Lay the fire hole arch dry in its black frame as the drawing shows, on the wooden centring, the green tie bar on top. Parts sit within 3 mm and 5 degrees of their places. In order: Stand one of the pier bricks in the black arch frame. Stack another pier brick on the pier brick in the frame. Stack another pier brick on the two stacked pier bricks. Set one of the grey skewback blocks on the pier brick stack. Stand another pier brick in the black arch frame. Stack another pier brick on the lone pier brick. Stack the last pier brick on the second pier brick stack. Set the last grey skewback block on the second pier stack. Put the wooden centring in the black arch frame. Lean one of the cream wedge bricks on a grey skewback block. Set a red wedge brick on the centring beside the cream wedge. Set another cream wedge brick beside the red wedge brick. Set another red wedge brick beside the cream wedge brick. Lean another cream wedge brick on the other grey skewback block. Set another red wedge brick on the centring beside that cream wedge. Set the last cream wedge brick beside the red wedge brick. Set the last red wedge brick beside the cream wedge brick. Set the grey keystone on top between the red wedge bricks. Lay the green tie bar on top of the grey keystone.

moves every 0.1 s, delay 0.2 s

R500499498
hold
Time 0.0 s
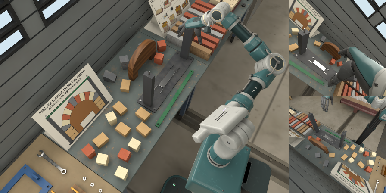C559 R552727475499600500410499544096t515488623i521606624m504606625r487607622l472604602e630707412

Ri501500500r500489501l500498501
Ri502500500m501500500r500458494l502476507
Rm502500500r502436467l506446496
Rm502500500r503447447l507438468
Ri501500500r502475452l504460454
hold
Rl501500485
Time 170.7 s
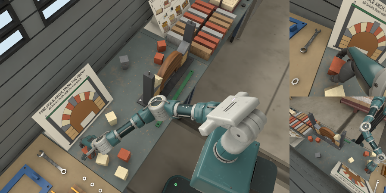C559 R416824359483597482431501573070t515504624i524589625m507589625r490540566l479539559e513753385

hold
hold
R500499499
R500498499
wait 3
Rt500506500i500494500m500494500
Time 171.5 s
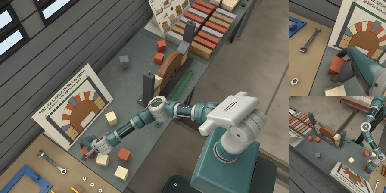C559 R416824359483597482431501573070t515504624i524589625m507589625r490540566l479539559e513753385

Rt500512500i500489500m500489500
Rt500512500i500488500m500488500
Rt500511500i500488500m500488500
Rt500504500i500498500m500497499
Rt501520497i499492499m499492497r500500498l500501498
Rt502535491i498486497m499486495r500500497l501500497
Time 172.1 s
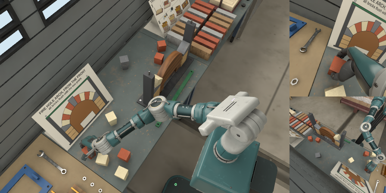C559 R416824359483597482431501573052t515512625i524579626m507579626r490540566l479539559e513753385

Rt503539489i498482497m499482495
Rt504539488i499479496m499480494r500500497l501501497
Ri499479496m500479494r500500497l501500497
hold
Rr500500497l500500498
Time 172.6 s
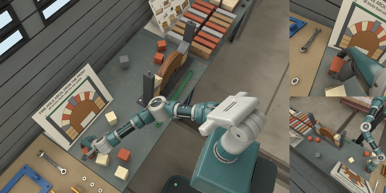C559 R416824359483597482431501573050t515515624i524580625m506580625r490540562l479540556e513753385

hold
R500498499e497496500
R502488502r500501498l500501498
R505477507
R512467517501500499500
R518463525502500498500r499501499l500501499
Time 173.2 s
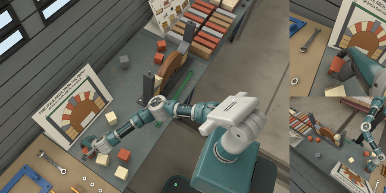C559 R417822359483597482431501573050t515515624i524579625m507580625r491541558l479540552e514751388

R522462534504499496500e514479537
R524464539505499494500e515476536
R525466543507499493500r500501499e516475534
R525469543507499493500e517477530
R526471544508499493500e518478528
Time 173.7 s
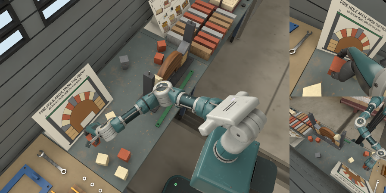C559 R426804375488599488431501572050t515515624i524579625m507580625r490542557l478541551e522741406

R526472545508499492500e519478526
R526473545508499492500e519478524
R525474546508499492500e520478522
R524475546508499493500e521480520
R524476547508499493500e521481518
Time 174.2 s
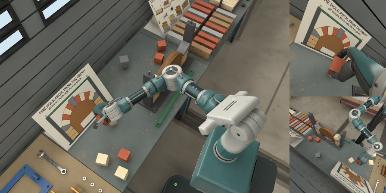C559 R440791399501600501429500571050t516515624i524579625m507580625r490542556l478541551e532730420

R524476547508499492500e520481516
R524477547507499492500e522482515
R524477547507498493500e524484514
R525478547508498493500e525484513
R526478546508498493500e523485511
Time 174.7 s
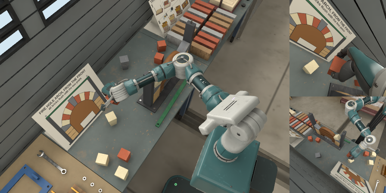C559 R452779424513598514428500569050t516515624i524579625m507580625r490542556l478541551e544721428

R528478546507498494500e525488510
R530478545506498494500e529488510
R533479543506498495500e530488509
R537479539506497495500e535490508
R542480534505497496500e540490507
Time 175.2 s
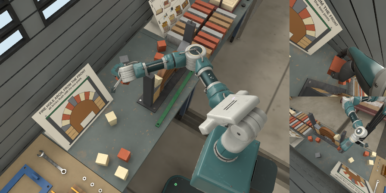C559 R467769448523594525425501566050t516515624i524580625m507580625r490542556l478541551e558714433

R549482525504497497500e547492505
R554485516503496498500e554491503
R557490504502496498500
R558496495501496499500
R554507488501497499500
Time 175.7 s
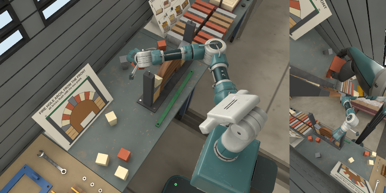C559 R491761463526590534421500561050t516515624i524580625m507580625r490542556l478541551e583710435

R549520485501497499500
R534530486500498499500
R518531491
R506521495
hold
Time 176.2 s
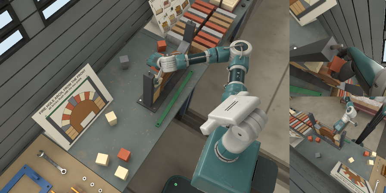C559 R514769458525590536418500557050t516515624i524579625m507579625r490542556l478541551e603710431

hold
hold
hold
hold
R497505499501499499500e494495502
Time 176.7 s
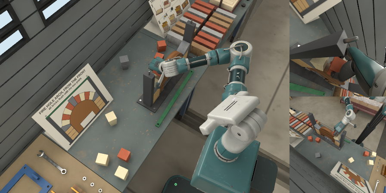C559 R515773458525590536418500558050t517515624i524580625m507579625r490542556l478541551e603710431

R495512499503499498500
R495515499503499498500
R497513498
R499508498
R500506496
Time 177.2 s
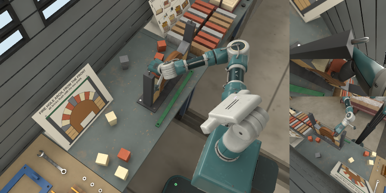C559 R513778458527588539418500557050t517515624i524580625m507579625r490542556l478541551e599710432

R500504496
R500502497
R500501497
hold
hold
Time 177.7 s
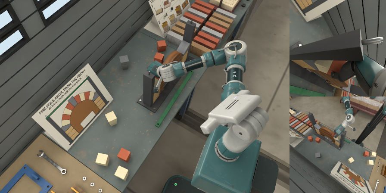C559 R512781458527588539418500557050t516515624i524580625m507580625r490542556l478541551e598710433

R500498498
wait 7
R500499498t501528494i499485498m499486497
Rt500508499i500496499m500496499
Rt500499500i500501500m500501500
Rt500499500i500501500m500501500
Rt500499500i500502500m500502500
R501499498t500499500i500502500m500502500
Rt500494500i500506500m500506500r500499502l500499501
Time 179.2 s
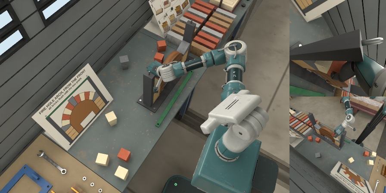C559 R512780458527588539418500557055t516512624i524582625m507582626r490542556l478541551e598710433

Rt500489500i500510500m500510500r500499504l500499503
Rt500492500i500507500m500507500l500499503
Rt500497500i500502500m499503500r500499506l501499505
Rr500499505l500499504
Rr500499505l500500503
Rm500499500r500500502l500500502
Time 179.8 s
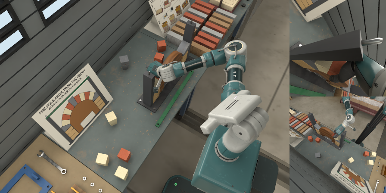C559 R512780458527588539418500557072t516503624i524590625m506590626r490541562l479540555e598710433

Rr500500502
Rl500500501
Rl500500501
R500493497
R499484496
R497471494
R495461492
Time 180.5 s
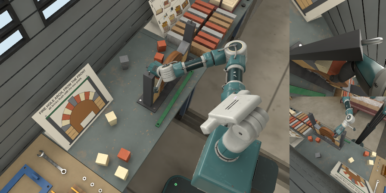C559 R512779457527588539418500557070t516504624i524589625m506589626r490540566l478540559e598710433

R493452489l501499501
R492447488501500500500
R488447483500500500500
R484451477499499501500
R480464468496498502500
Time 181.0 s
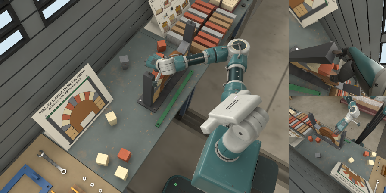C559 R509757453526588539417499556070t516504625i524589625m506589626r490540566l479539560e597707433

R477480459493496504500
R475495452491496505500
R475504450491496506500e477498504
R477510450491496505500e476499503
R478512450492496505500e474500502
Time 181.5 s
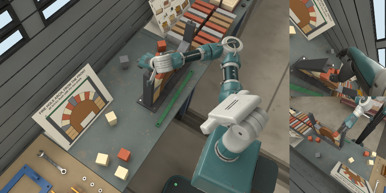C559 R498746434519593531415500552070t516504625i524589625m506589626r490540566l479539560e585706435

R479515450492497504500e471505501
R479516450493497504500
R481519450493497504500
R482520450493497504500
R482522451493498503500
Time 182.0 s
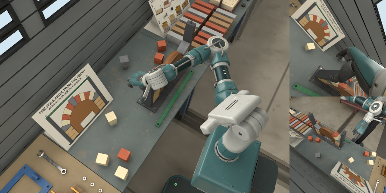C559 R486753409510598519412500547070t516504625i524589625m506589626r490540566l479539560e569709435

R483523451494498503500
R484525451494499503500e464516490
R485526451494499503500
R486528452495499503500
R488530453495499503500
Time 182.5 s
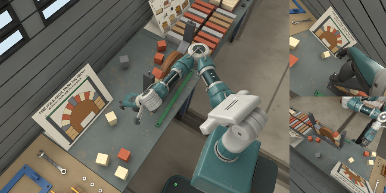C559 R476765385504600508410500544070t516504625i524589625m506589626r490540566l479539560e550717431

R489532454495499503500e470525481
R490533455495499502500e472525479
R491534456496499502500e474526477
R492534456496500502500e477528476
R492536456496500502500e479529474
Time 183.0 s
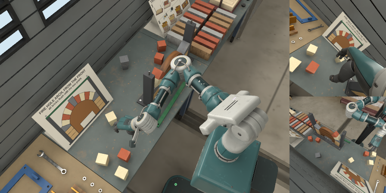C559 R470781362501600500410500543070t516504625i524589625m506589626r490540566l479539560e534730420

R492536457496500503500e482530472
R494537457496500503500e485529472
R495537458496500503500
R496535462496500502500
R496530469497500502500
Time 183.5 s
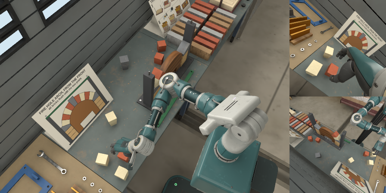C559 R465800340497600493410500543070t516504625i524589625m506589626r490540566l479539560e525745406

R498520479498500501500
R500509490499500501500
hold
hold
hold
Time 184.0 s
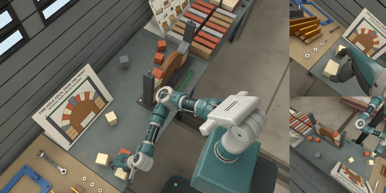C559 R464811329495599489410500543070t516504625i524589625m506589626r490540566l479539560e523752399

R500511499499500499500
R500522499e503506497
R501527498e503508495
R501524498e503508495
R500521498e503508495
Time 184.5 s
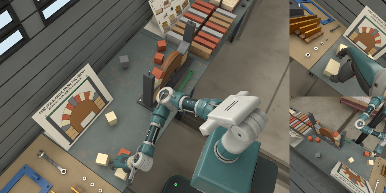C559 R464816330496599488410501543070t516504625i524589625m506589626r490540566l479539560e524754398

R501517498e502506496
R500509498
hold
hold
hold
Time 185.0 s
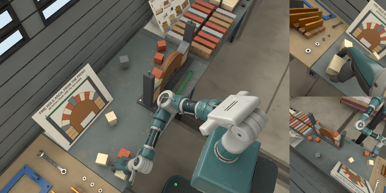C559 R464825329496599488410501543070t516504625i524589625m506589626r490540566l479539560e525757396

Rt499505500i500494500m500494500
Rt499511500i500489500m500489500
Rt500511500i500488500m500488500
Rt500511500i500488500m500488500
Rt500499500i499500500m500499500
Rt501514498i499495499m500494498r500500498l500501499
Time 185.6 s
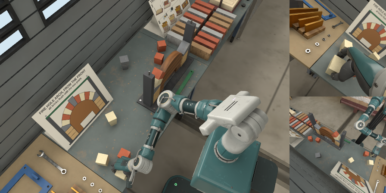C559 R463825329496599488410501543052t515512625i524579626m506579626r490540566l479539560e525757396

Rt502529494i498488498m500488496r500500497l500500497
Rt503539489i498481496m499482494l501500497
Rt503537490r500500497l501500497
Rt503539489i498478496m499479494r500500497l501501497
hold
Rr500500497l500500498
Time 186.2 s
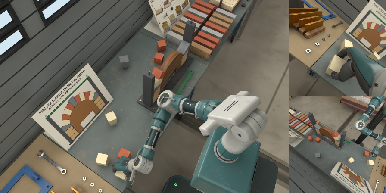C559 R464825329496599488410501543050t515514624i523579625m506579625r490540563l479539556e525757396

Rr500500497l500500498
R501498499
R501488500
R501475501i499479496r499501498l500501498
R501461505e496483513
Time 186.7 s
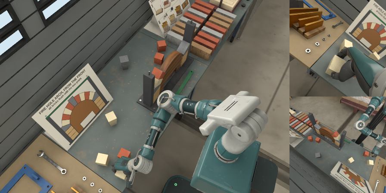C559 R464824329496599488410501543050t515514625i523578625m506578625r491540559l479540553e525756396

R503452509e497478518
R504445514e498474521
R506443517501500500500r500502499l500501499e500472522
R506443520502501499500e500469522
R506444521503501499500e501469520
